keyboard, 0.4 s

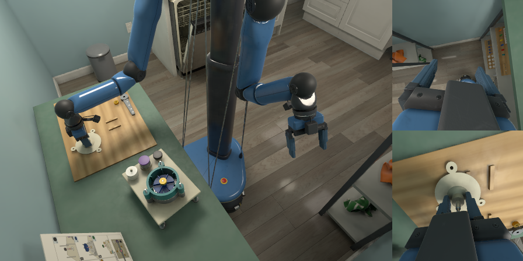R -534 888 680, -4 100 8, -45 -9 89, 38. L 344 692 474, 22 88 -42, -97 15 -19, 94. Base. Camera 930, -3 78 63, 100 4 0

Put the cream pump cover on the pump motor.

R> x20
